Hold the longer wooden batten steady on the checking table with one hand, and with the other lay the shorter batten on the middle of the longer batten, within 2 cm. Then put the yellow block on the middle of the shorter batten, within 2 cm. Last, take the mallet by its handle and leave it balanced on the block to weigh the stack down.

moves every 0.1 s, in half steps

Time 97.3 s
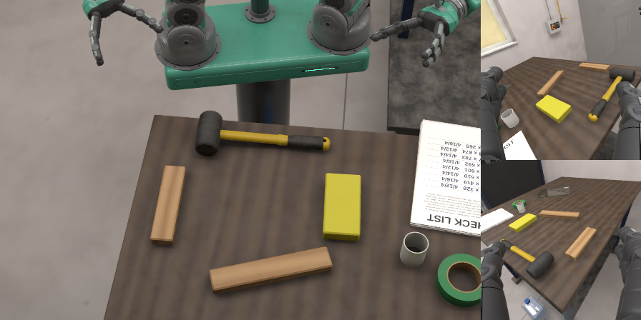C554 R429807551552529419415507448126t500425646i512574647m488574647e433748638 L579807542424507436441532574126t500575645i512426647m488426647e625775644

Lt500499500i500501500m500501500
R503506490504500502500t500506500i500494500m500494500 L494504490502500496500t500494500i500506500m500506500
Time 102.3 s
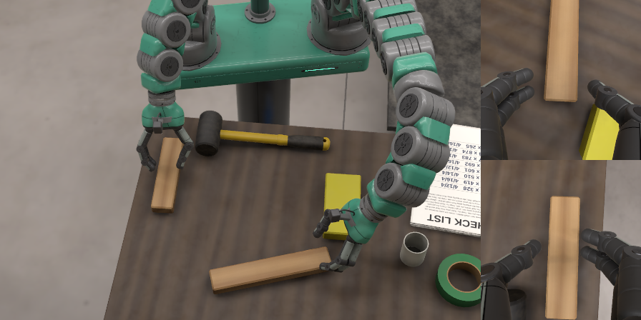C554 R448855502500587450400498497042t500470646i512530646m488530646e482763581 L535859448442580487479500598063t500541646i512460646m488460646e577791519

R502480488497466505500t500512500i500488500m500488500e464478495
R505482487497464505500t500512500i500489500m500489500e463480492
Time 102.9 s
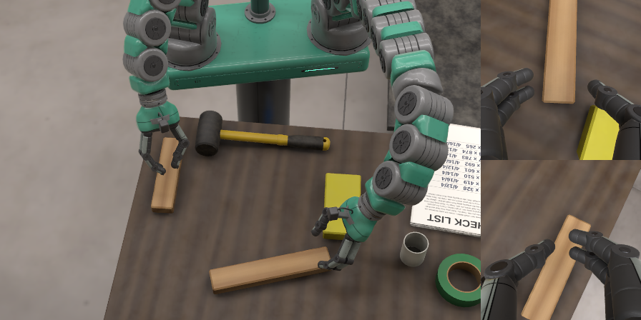C554 R450849497515585450409491459016t500484645i512517646m488517646e470756578 L533857449442580487479500598063t500541646i512460646m488460646e576790520

R506488480495464502500t500511496i500491498m500491498 L455476531501488498500
R506488480495466502500t500501500i500499500m500499500 L436476541501480498500
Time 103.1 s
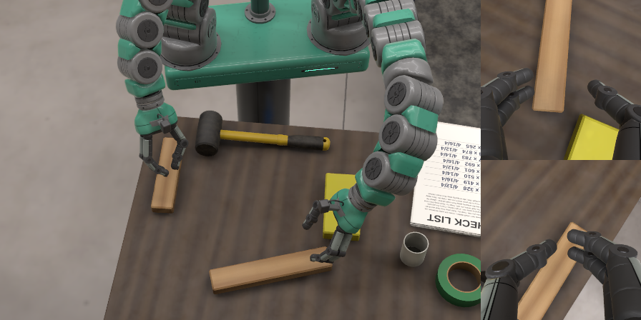C554 R451848495521585451416490447007t500489643i512513645m488513645e464755576 L528855453443580484473500596063t500541646i512460646m488460646e572785523

R506488480494464503500t500502500i500498500m500498500 L427480550501472498500
R507488479492462503500t500495502i500501501m500501501 L422486554502466496500
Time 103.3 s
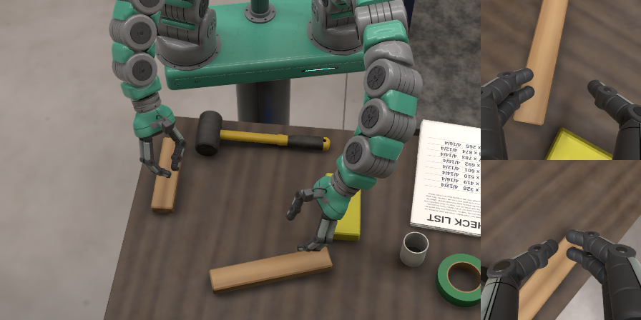C554 R452847493526584452424487437008t500488644i512514646m488514646e460754574 L520853458445581478463500593063t500541646i512460646m488460646e563777531

R508488480493464501500 L421490556503464495500
R508490480493464501500 L420492555503462495500
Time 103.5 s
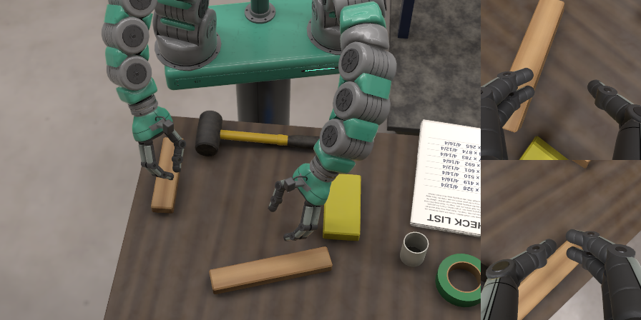C554 R453846491531583454433486428010t500486645i512514646m488514646e455753571 L512852464450582472451500587063t500541646i512460646m488460646e553771539

R507490479493462501500t500498501e462502469 L420494555502462496500
R507490477493462501500e463504467 L420496555502464496500
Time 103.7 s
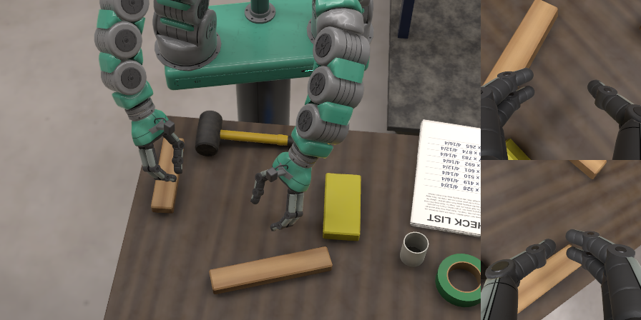C554 R454844489537582457443483419011t500485645i512514646m488514646e451753568 L503852469455582465439500579063t500541646i512460646m488460646e542767548

R507490479493462501500 L421494556502464496500
R507494479494464499500 L420500555504462497500
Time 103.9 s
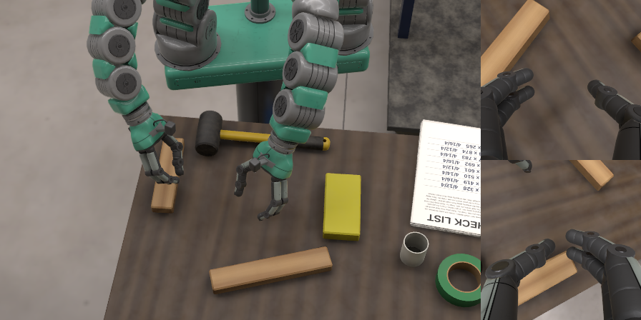C554 R455844487543582461455481413012t500485646i512514646m488514646e447753565 L495851475461583460429500570063t500541646i512460646m488460646e531765557

R506492476494464499500 L419498552504462497500
R507490477492462498500 L419502552504464497500
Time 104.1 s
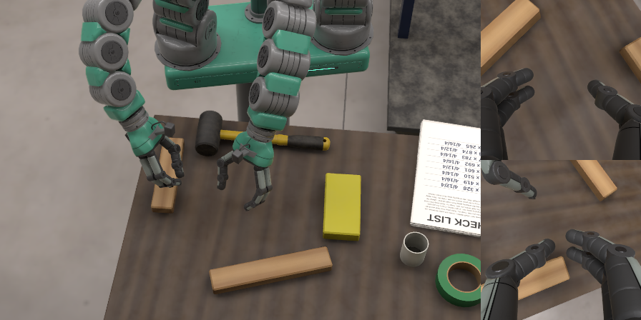C554 R456843484548581465467480408012t500485646i512514646m488514646e443754561 L487851480467584456420500560063t500541646i512460646m488460646e519765565

R507494477492462498500 L420502553504464497500
R507492477492464498500 L420502555504464497500
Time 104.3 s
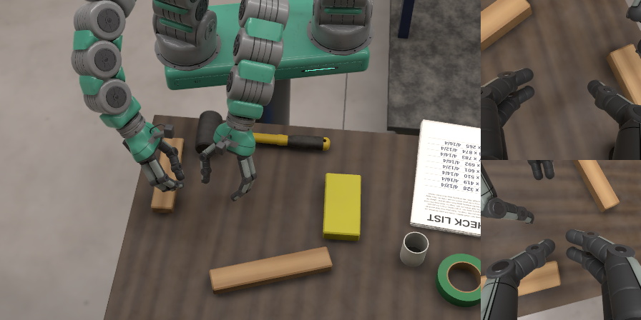C554 R457842482553580470480477405012t500485646i512514646m488514646e439755556 L479852486474584453413500549063t500541646i512460646m488460646e508767574

R509492478495466497500 L420504555503462499500
R508492475495468497500 L418506554503462499500
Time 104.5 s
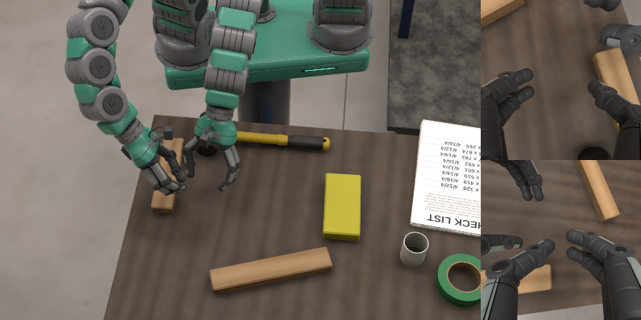C554 R458841480556579475492476403012t500485646i512514646m488514646e436756552 L470852492481585450407500536063t500541646i512460646m488460646e498772583

R511492474496476498500 L419508552504464500500e433534555
R510490472496486498500 L420514553504464500500e447522538
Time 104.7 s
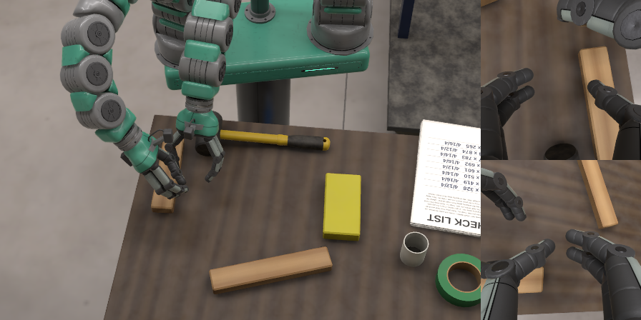C554 R459840477558578479499474403012t500485646i512514646m488514646e433758548 L462853497488586450403501524063t500541646i512460646m488460646e490776590

R509494482 L421516552504468500500e455514526
L428520548504476502500e461512518
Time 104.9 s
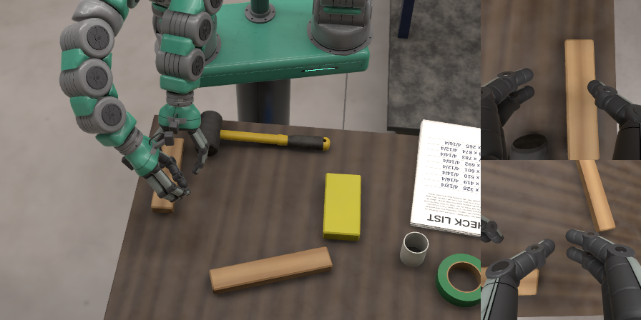C554 R460839475559578479501474403012t500485646i512514646m488514646e433759546 L454855503494586449401501513063t500541646i512460646m488460646e485778593

R501498498 L445520537502486501500e471510512
L465522525502494501500
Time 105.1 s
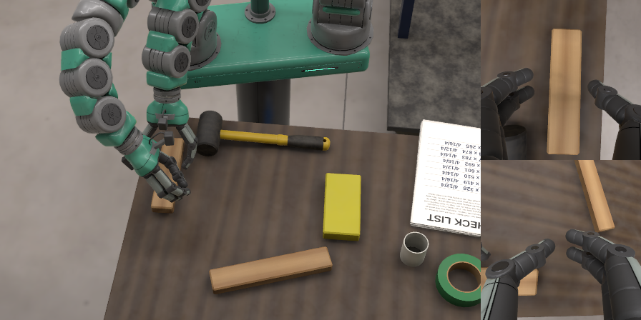C554 R460839475559578479500474403012t500485646i512514646m488514646e433759546 L449857506496586449400501509063t500541646i512460646m488460646e482779595

L484518510
L496508503
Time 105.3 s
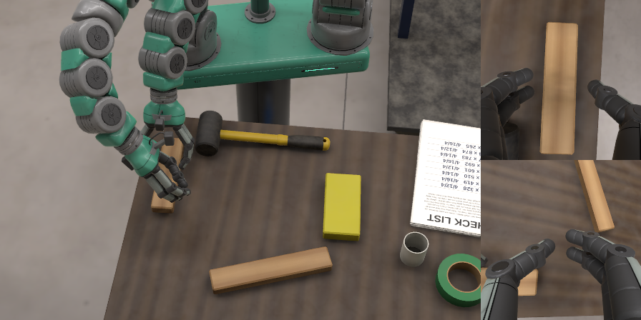C554 R460839475559578479500474403012t500485646i512514646m488514646e433759546 L447859507496586450400500509063t500541646i512460646m488460646e481780595

hold
hold
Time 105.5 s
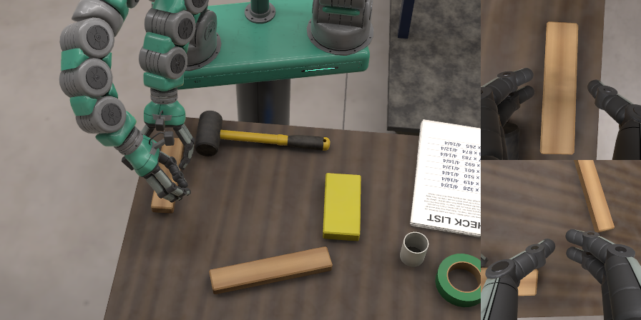C554 R460839475559578479500474403012t500485646i512514646m488514646e433759546 L448859507496586450400500509063t500541646i512460646m488460646e481780595

L500512500
L500528500e494504495
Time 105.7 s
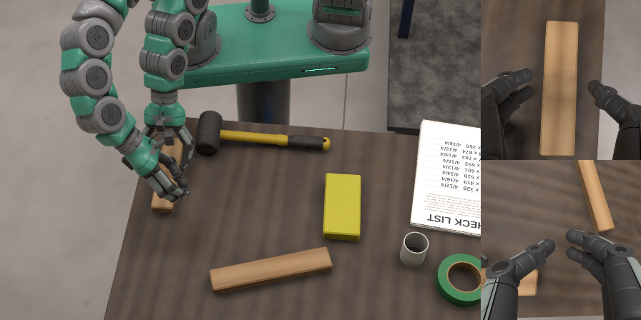C554 R460839475559578479500474403012t500485646i512514646m488514646e433759546 L447860507496586450400500509063t500541646i512460646m488460646e480781595

L500538500e490510493
L500542500t500497500i500503500m500503500e489512494
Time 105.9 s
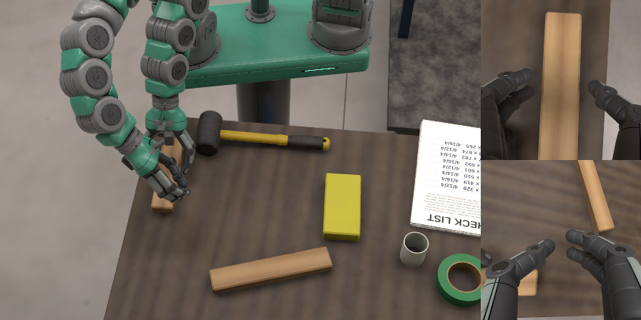C554 R460839475559578479500474404012t500485646i512514646m488514646e433759546 L448864507496587450400500509063t500541646i512460646m488460646e480781594

L498532499t500495500i500505500m500505500
L499526502
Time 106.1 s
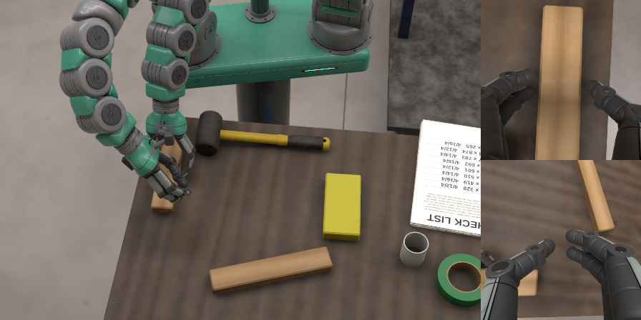C554 R460839475559578479500474403012t500485646i512514646m488514646e433759546 L447868507495586450400500509057t500538646i512463647m488463647e479783593

L502514501t500495500i500505500m500505500
L500506500t500495500i500505500m500505500
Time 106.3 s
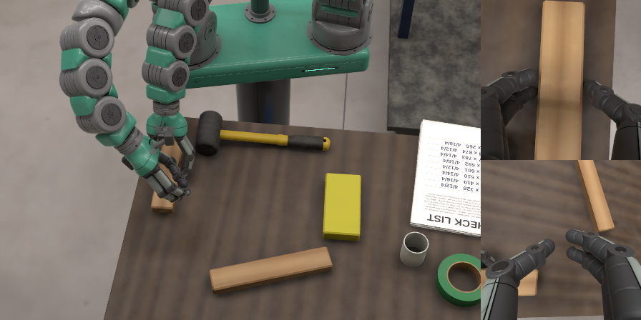C554 R460839475559578479500474403012t500485646i512514646m488514646e433759546 L448869507496586450400500509053t500535646i512466647m488465646e478783593

Lt500495500i500505500m500505500
Lt500495500i500505500m500505500
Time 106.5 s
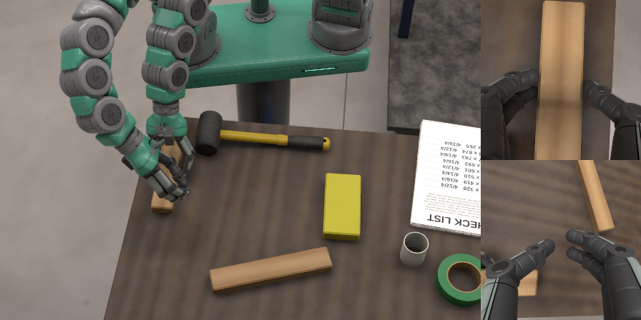C554 R460839475559578479500474403012t500485646i512514646m488514646e433759546 L447869507496586450400500509048t500532646i512468647m488467647e478784593

Lt500499500i500499500m500505500
Lt500499500i500501500m500501500
Lt500490498i500507499m500506499
Lt500482495i500514497m500512497
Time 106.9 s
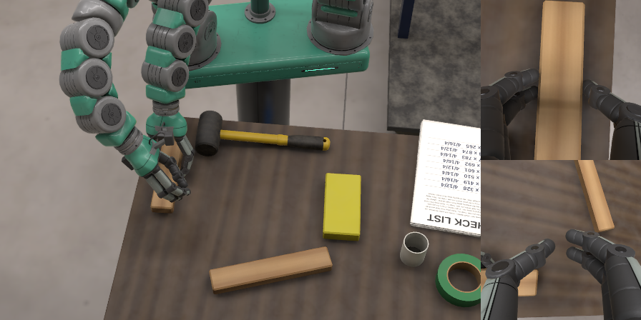C554 R460839475559578479500474403012t500485646i512514646m488514646e433759546 L447869507496586450400500509046t500531646i512468647m488468647e478784593

Lt500476492i500518495m500517496
Lt500478493m500517496
Lt500478493i500519496m500518496
hold
L500498500
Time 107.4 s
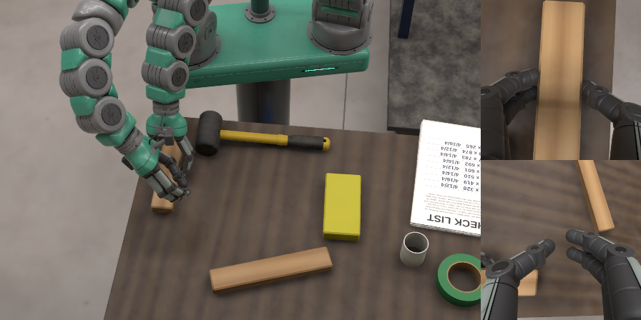C554 R460839475559578479500474403012t500485646i512514646m488514646e433759546 L447869507496586450400500509044t500530645i512469647m488468646e478784593

L500484500
L500466500
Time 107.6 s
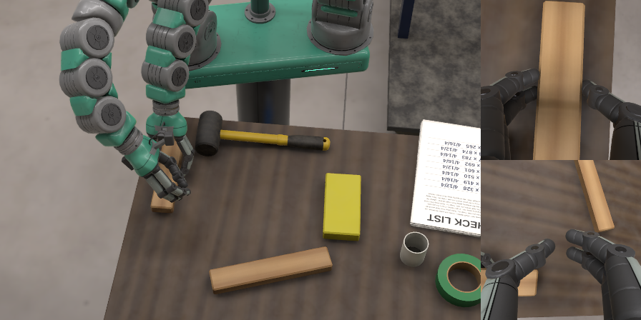C554 R460839475559578479500474403012t500485646i512514646m488514646e433759546 L447868507496586450400500509044t500530645i512469647m488469646e479783593

L503438499500502500500
L508418497500508500500
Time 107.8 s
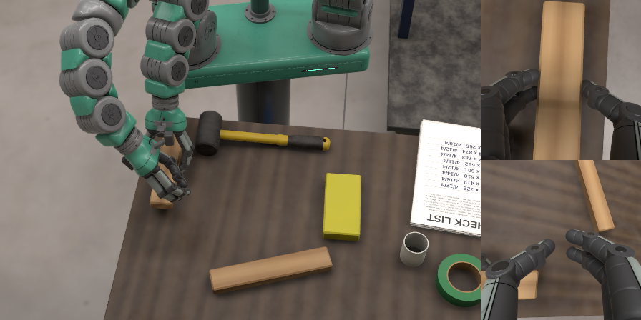C554 R460839475559578479500474403012t500485646i512514646m488514646e433759546 L448862507495587450400500510044t500530645i512469647m488469646e480780594

L527416483500520500500
L547428466500530500500
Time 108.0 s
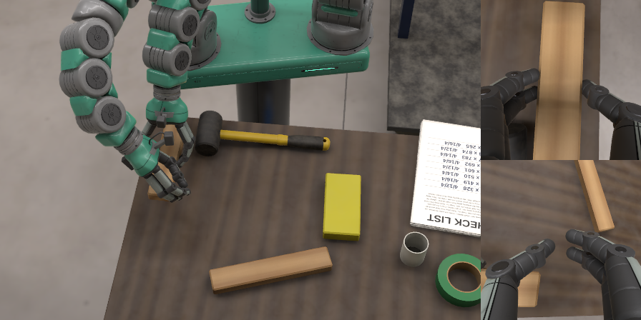C554 R460839475559578479500474403012t500485646i512514646m488514646e433759546 L450853506492587450401500516044t500530645i512469647m488469646e484773593

L567456454500536500500
L573478446500538500500
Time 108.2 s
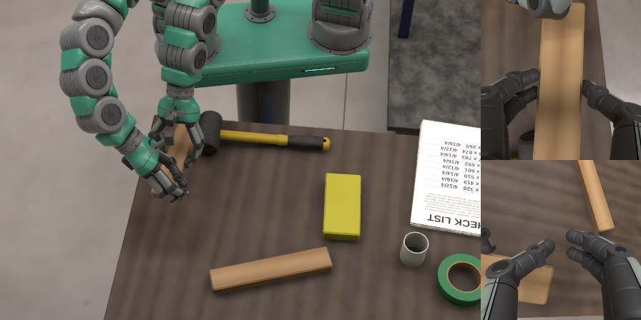C554 R460839475559578479500474404012t500485646i512514646m488514646e433759546 L456848501485587452404500529044t500530645i512469647m488469646e492766588

L575492442498540499500
L575496438498540499500
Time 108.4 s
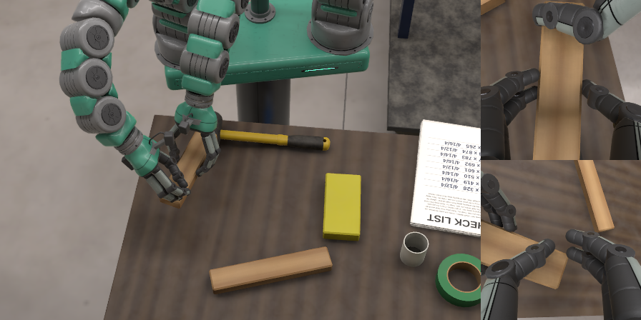C554 R460839475559578479500474404012t500485646i512514646m488514646e433759546 L464847495479587455409500542044t500530645i512469647m488469646e501762580

L573498437498540499500
L573498434498538499500
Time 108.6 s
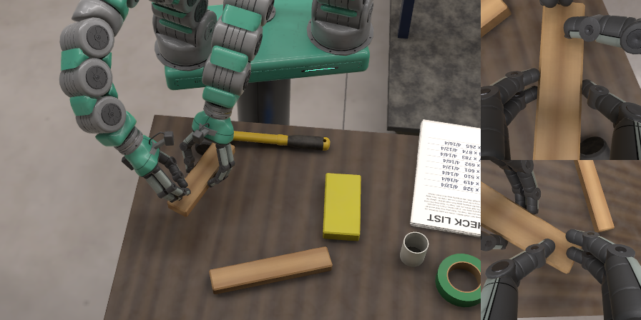C554 R460839475559578479500474404012t500485646i512514646m488514646e433759546 L470847490474587457414500552044t500530645i512469647m488469646e512760571

L569498432498538499500
R501502498 L567500431500538500500
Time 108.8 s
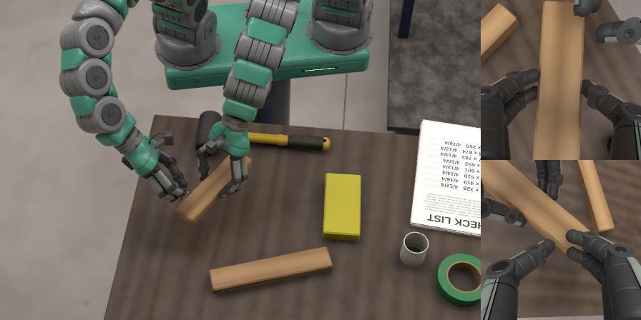C554 R460839475559578479500474404012t500485646i512514646m488514646e433759546 L479847481467586462425500566044t500530645i512469647m488469646e523760561

R507502486 L568502429500540500500
R516504470 L566500426498540499500
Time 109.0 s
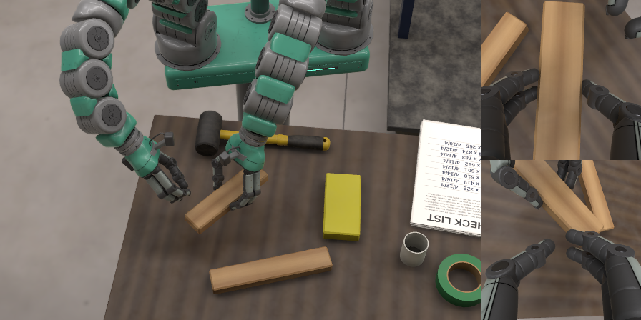C554 R460840474559578479500474404012t500485646i512514646m488514646e433759545 L486847474462586468435500576044t500530645i512469647m488469646e532762552

R525508448 L564504425498538499500
R531510431 L559502425498538499500
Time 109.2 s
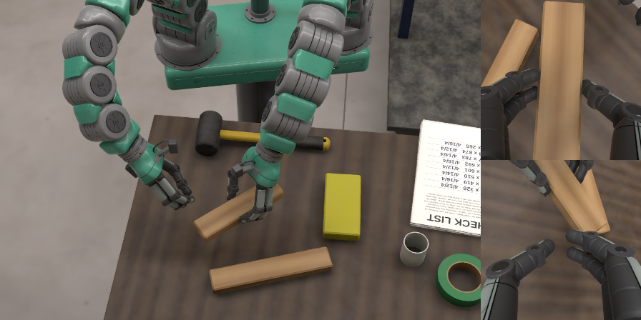C554 R463840469559578479500474403012t500485646i512514646m488514646e434761541 L492847466458587473447500585044t500530645i512469647m488469646e540766543

R535516424 L556506427500536500500
R537514425 L552504430500534500500
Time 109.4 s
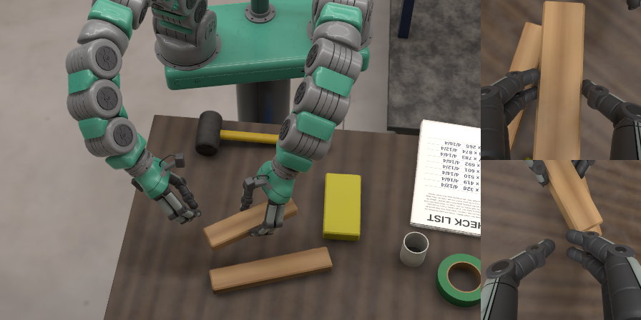C554 R466841461559578480501474403012t500485646i512514646m488514646e434765534 L498847459455587479458500591044t500530645i512469647m488469646e544772533

R533516432 L543508439500528500500e528562424
R529518440 L532514447500520500500e525560434
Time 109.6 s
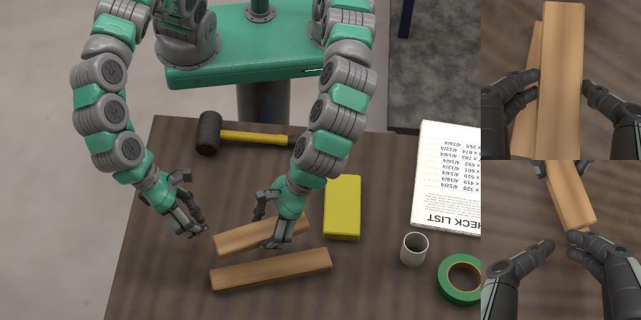C554 R470843454559578480501475403012t500485646i512514646m488514646e435770528 L503848452453587484468500595044t500530645i512469647m488469646e547779525

R524518449 L526514455499516502500e527562440
R525520448 L523516460499514502500e526566446
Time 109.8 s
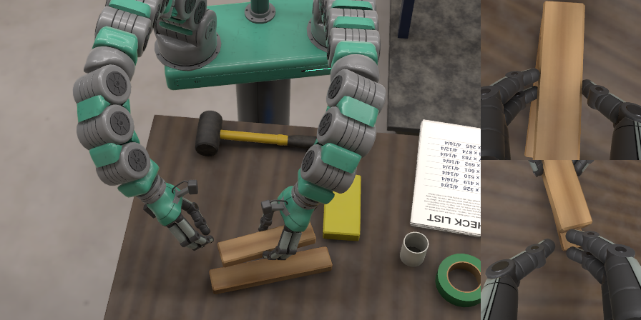C554 R473845448559578480501474403012t500485646i512514646m488514646e435774523 L506849448452587487474500597044t500530645i512469647m488469646e550786519

R527528444 L517528471499508502500e520554461
R527536444 L508532484500504500500
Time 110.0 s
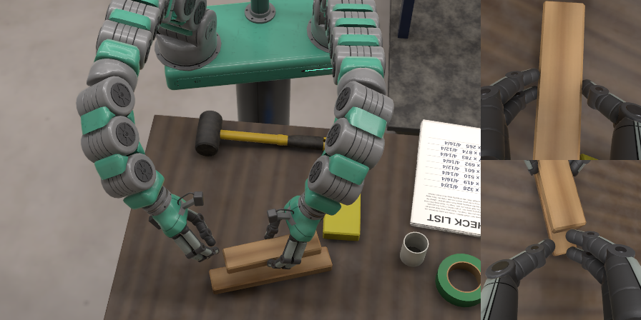C554 R476848442559578480501474403012t500485646i512514646m488514646e435779518 L508852444451587489478500598044t500530645i512469647m488469646e552792514

R518540462 L502520492
R508532480
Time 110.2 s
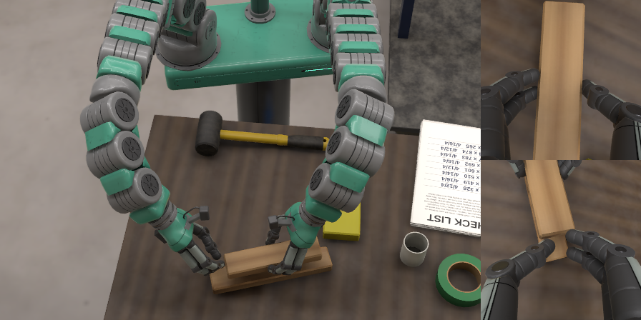C554 R478851438559578480501474403012t500485646i512514646m488514646e435784514 L508855443451587489479500598044t500530645i512469647m488469646e552794513

R501520494 L500498500
hold
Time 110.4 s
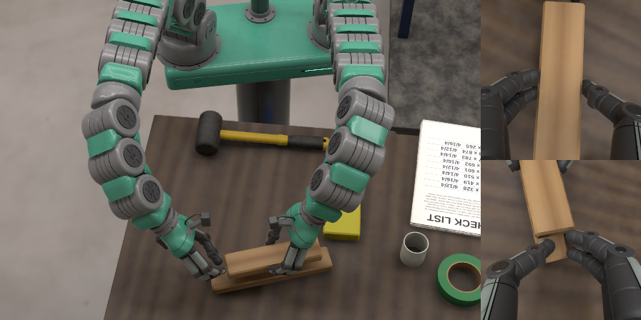C554 R478854437559578479500474403012t500485646i512514646m488514646e435786513 L508855443451587489479500598044t500530645i512469647m488469646e553794513

hold
R500512500
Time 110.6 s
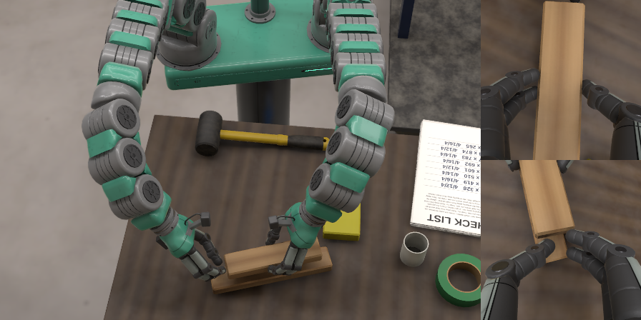C554 R478854437559578479500474403012t500485646i512514646m488514646e435786513 L508855443451587489479500598044t500530645i512469647m488469646e553794513

R500528500
R500538500
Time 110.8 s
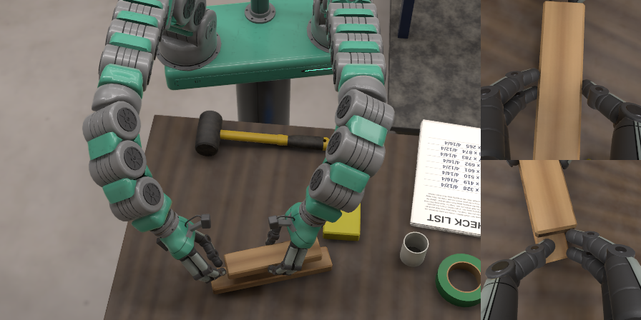C554 R478857437559578479500474403012t500485646i512514646m488514646e435787513 L508855443451587489479500598044t500530645i512469647m488469646e552794513

R500540500
R501534498
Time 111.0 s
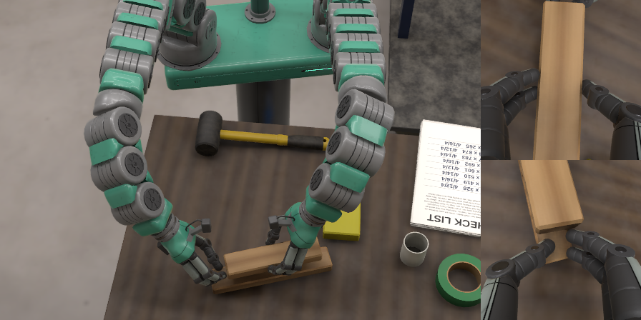C554 R478860437559578479500474403012t500485646i512514646m488514646e436789512 L508855443451587489479500598044t500530645i512469647m488469646e552794513

R500524500
R502512501
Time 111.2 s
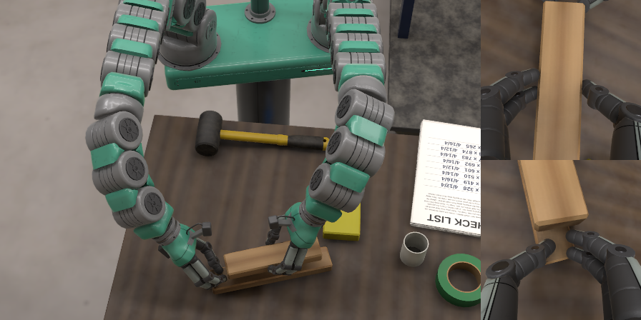C554 R478863437560578479500474404011t500486645i512514646m488514646e436790512 L508855443451587489479500598044t500530645i512469647m488469646e552794513

R500510500
hold
R500508500
Rt500498501 L500502500
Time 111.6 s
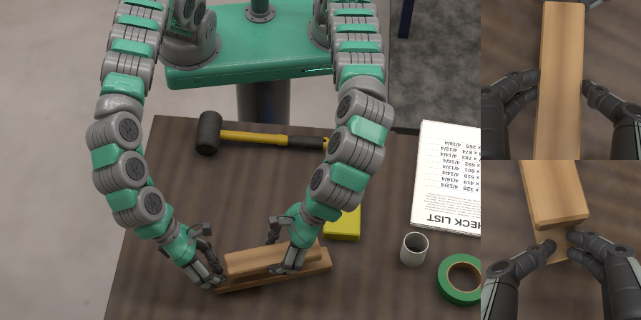C554 R478864437560578479500474403010t500486645i512514646m488514646e436790512 L508855443451587489479500598044t500530645i512469647m488469646e552794513

L500512500499500502500
L500524500i500519494
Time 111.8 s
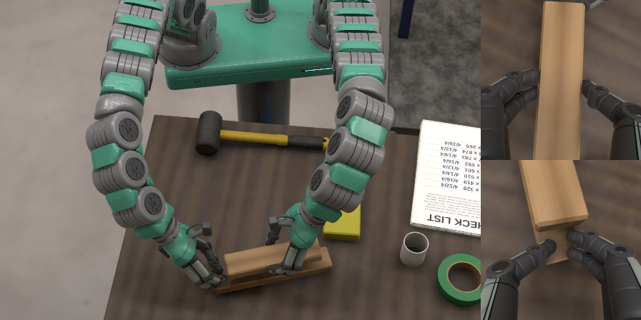C554 R478864437560578479500474403010t500486645i512514646m488514646e436790512 L508856443451586489479501598044t500530645i512469647m488469646e553794513

Rt500497501 L502530501
Rt500497502 L501530503500500500500
